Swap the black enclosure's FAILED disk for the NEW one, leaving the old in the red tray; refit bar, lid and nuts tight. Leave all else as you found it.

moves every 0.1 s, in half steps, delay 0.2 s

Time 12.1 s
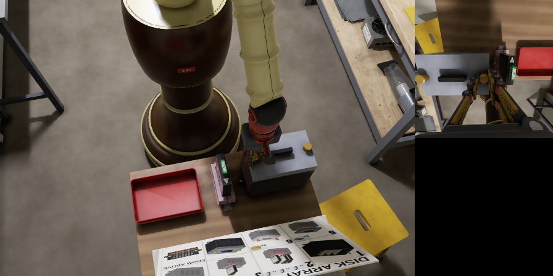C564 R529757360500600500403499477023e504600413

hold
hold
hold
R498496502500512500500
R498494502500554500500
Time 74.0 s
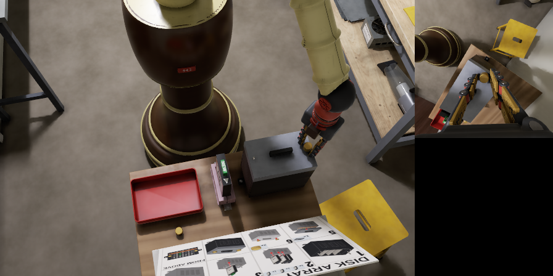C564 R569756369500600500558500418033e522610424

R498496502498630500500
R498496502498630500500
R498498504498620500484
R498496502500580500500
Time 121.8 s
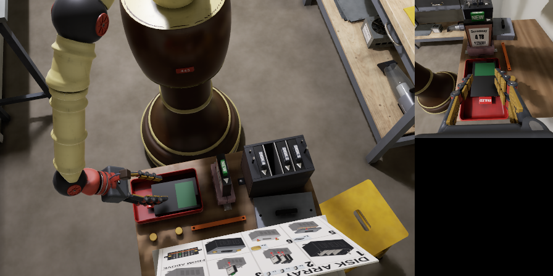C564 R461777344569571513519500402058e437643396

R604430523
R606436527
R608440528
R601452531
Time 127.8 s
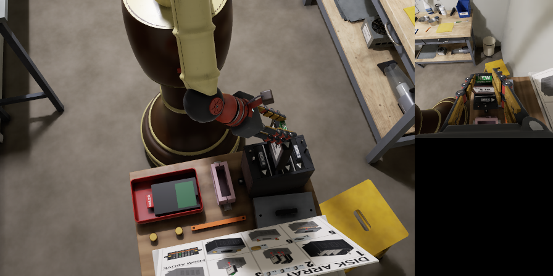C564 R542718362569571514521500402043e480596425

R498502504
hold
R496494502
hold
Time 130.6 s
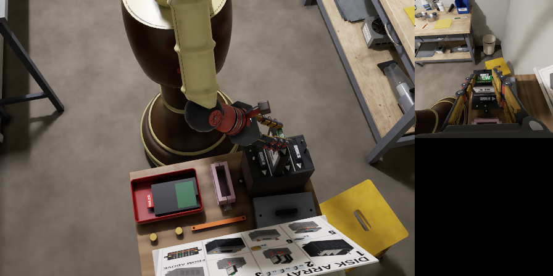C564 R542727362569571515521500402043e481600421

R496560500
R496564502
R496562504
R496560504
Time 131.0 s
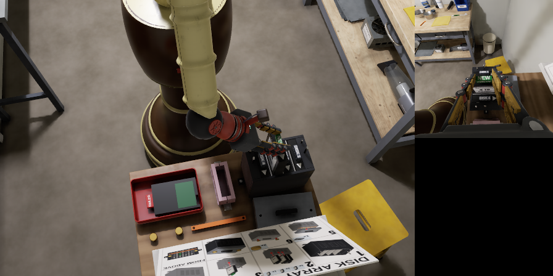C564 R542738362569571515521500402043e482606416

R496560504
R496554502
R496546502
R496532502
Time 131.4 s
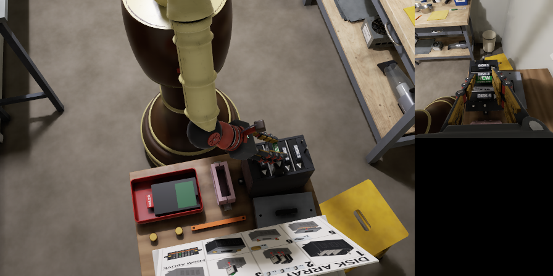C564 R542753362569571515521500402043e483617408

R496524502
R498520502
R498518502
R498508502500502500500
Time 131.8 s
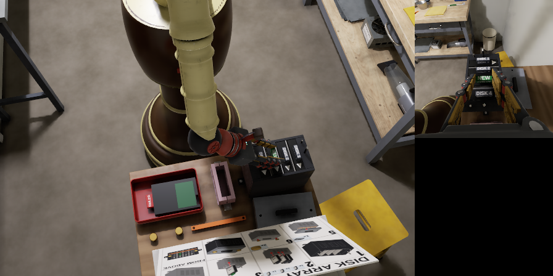C564 R542760362569571515521500402043e484621406

R496500502
hold
hold
hold
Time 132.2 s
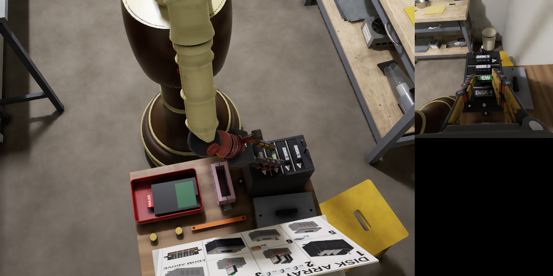C564 R542763362570570514520500402043e484624405

R498498502
R498498502500500502513
hold
hold
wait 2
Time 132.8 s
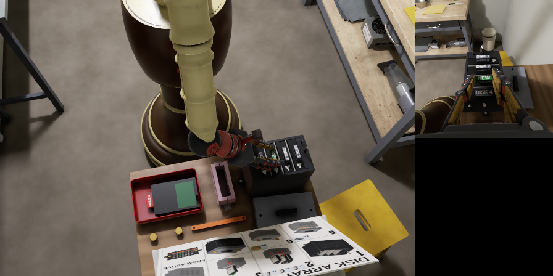C564 R542763362570570514520500402045e484624405

hold
R498494504
hold
hold
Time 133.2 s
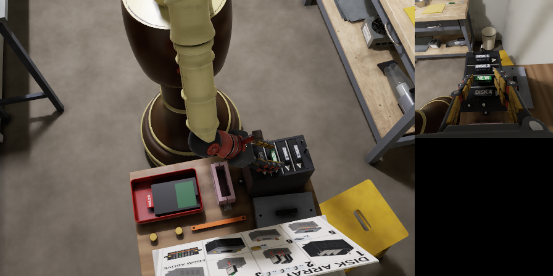C564 R542763362569571514520500402056e484623405

hold
R500476502
R498456502500500500478
R494444499
R485452494500500504500
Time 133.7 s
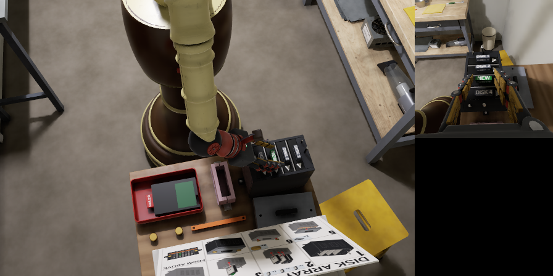C564 R542760362569571514520500402056e484620407

R464462478499500512500
R442466460496498520500
R423478446495498528500
R416494439492500535500e492490495
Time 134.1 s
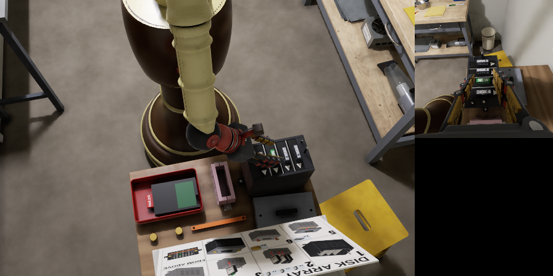C564 R539752361567573513520500402045e482615409

R422522435492500541500e504508482
R434548437491500543500e517528470
R446566438491500543500e527544457
R450578440491500543500
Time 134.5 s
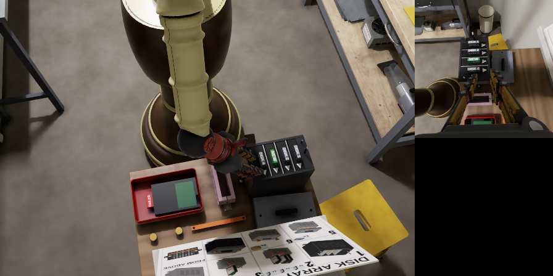C564 R524752349549586510520500402034e480611409

R452582441490498539500
R452584445490500537500
R453586447493500531500
R455586451493500527500
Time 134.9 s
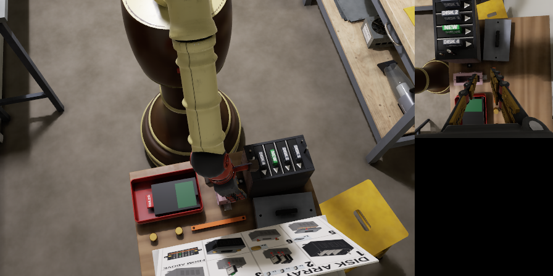C564 R513769334521598505521500402034e486624399

R458584457494500521500
R467576468494500517500
R478558482495500512500
R488542495
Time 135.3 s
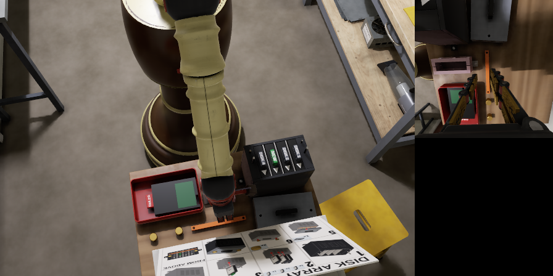C564 R505786325504600502520501402034e488638391

R494520499
hold
hold
hold
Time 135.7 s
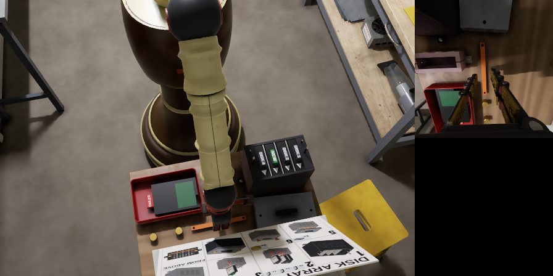C564 R503793323500600501520500402034e489643389

hold
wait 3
R500496504
hold
hold
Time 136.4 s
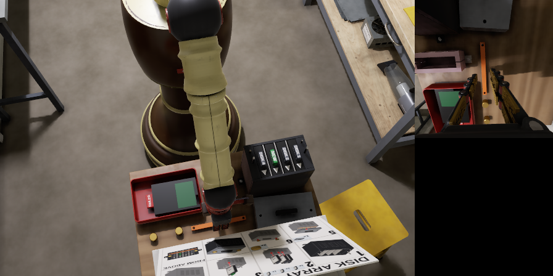C564 R503793323500600500520500402034e489643389

hold
R498512500500500500494
R498528500
R498542502
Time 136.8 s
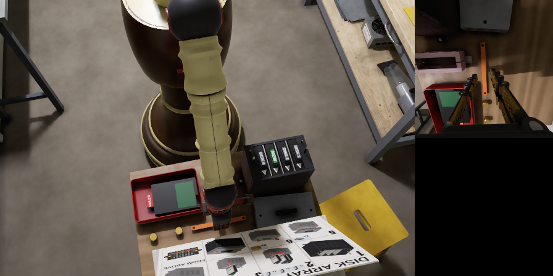C564 R503793323500600500520500402034e489643389

R500540502
R498534502
R498526504
R498514502
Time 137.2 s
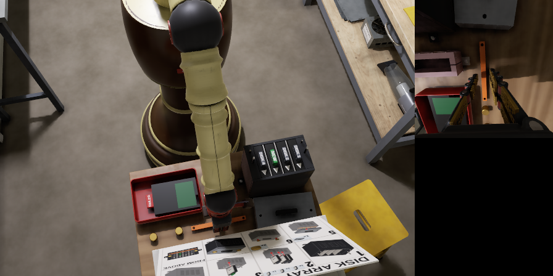C564 R503803323500600501520501402028e490651387

hold
hold
R498496502500500500472
R498496502
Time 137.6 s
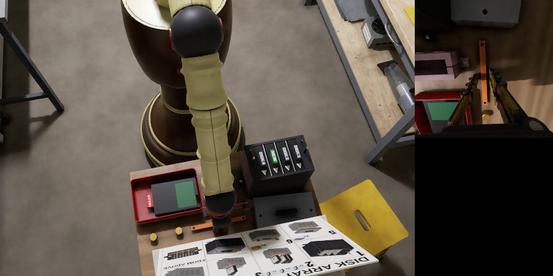C564 R503805323500600500520500402028e490653387

hold
hold
hold
hold
hold
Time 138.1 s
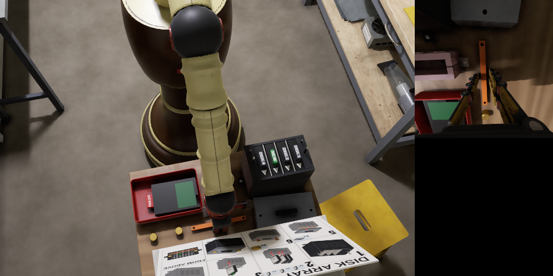C564 R503805323500600500520500402022e490653387

hold
hold
hold
hold
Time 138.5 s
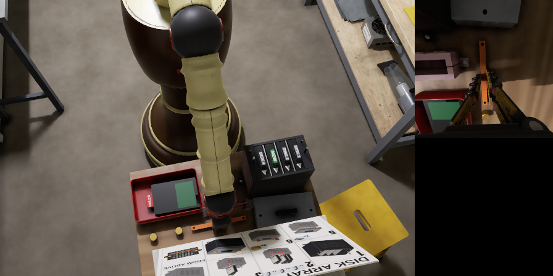C564 R503805323500600500520500402013e490653387

hold
hold
hold
R498474502498496500500
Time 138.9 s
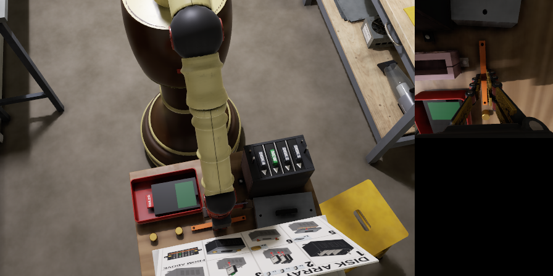C564 R503805323500600500520500402013e490653387

R500448504498486500500
R503416510500460500500
R508402523502434500500
R513398532502418500500
R516404538502412500500
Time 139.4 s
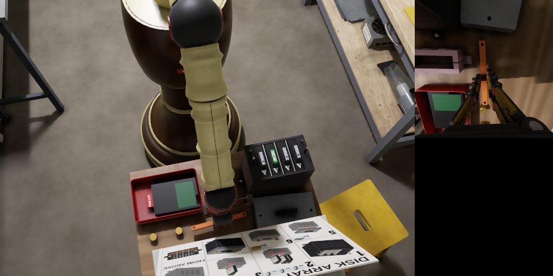C564 R504794324500600499537499407013e490640391

R518414542502410500500
R518420542502410500500
R519426546504410500500
R523430547502410500500
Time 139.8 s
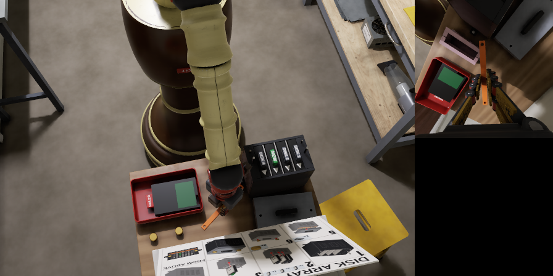C564 R507776332500600499583499445013e491624399

R525434549502410500500
R527436551502410500500
R530440554502410500500
R532442556502410500500
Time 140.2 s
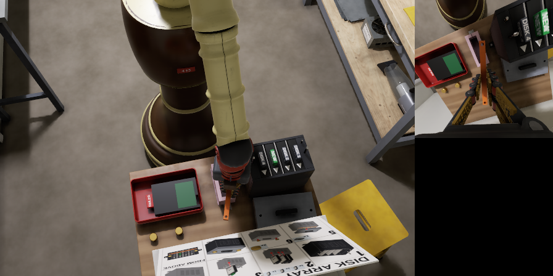C564 R511764340500600499600500495013e492615406

R536448560502410500500
R540450563502410500500
R547458567504410500500
R555464570504410500500
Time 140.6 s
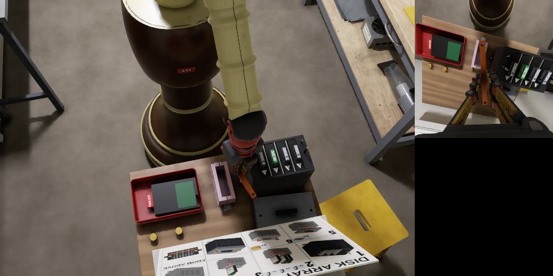C564 R519752352500600499579501561013e495602419

R567478572502410498500
R575492570502412498500
R580514559502420498500
R578532543502430498500
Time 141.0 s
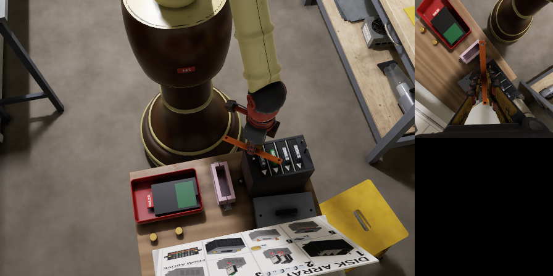C564 R529747364499600499536501593013e499598426

R562542521502448498500
R542542504500464498500
R520536498
R504528498498494498500
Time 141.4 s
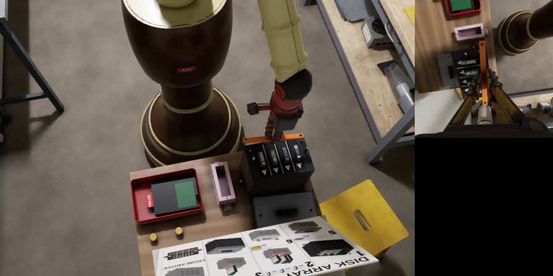C564 R546753373499600500485500599013e510603427

R496514502
hold
R498498502
hold
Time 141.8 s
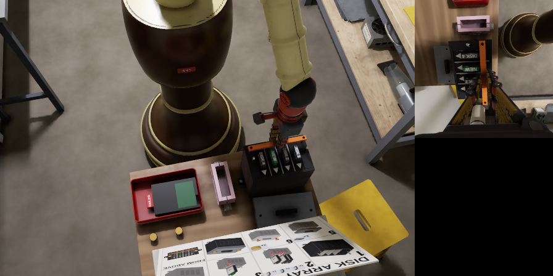C564 R547759373500600500479500598013e511605425

hold
hold
R498498502
R498502502
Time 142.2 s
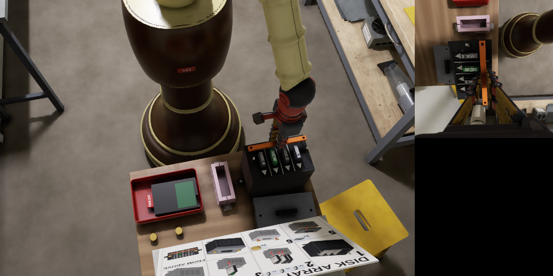C564 R548759373500600500480500598013e512606425

R498506502
R498508502
R498506502
R498506502
